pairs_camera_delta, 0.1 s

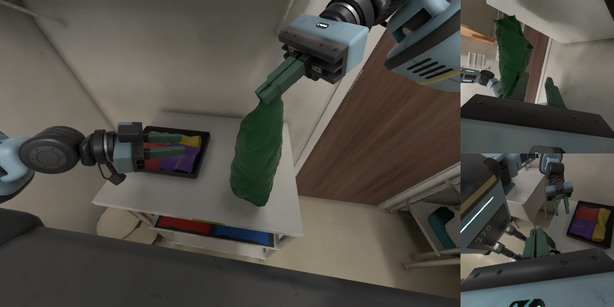R 57 -97 248, -75 64 20, -43 -69 58, 2. L -128 -23 374, 89 -7 46, -37 -71 60, 34. Base. Head 8 50. Camera 517, 0 -65 -76

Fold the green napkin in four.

R: position x=+1 y=-4 z=+5 rotation rx=+2.3 ry=+2.9 rz=-2.9 grip=-1 | L: position x=+7 y=+3 z=+3 rotation rx=-0.1 ry=+0.0 rz=+0.7 | base forward=+0 left=+0 turn_left=+0.0
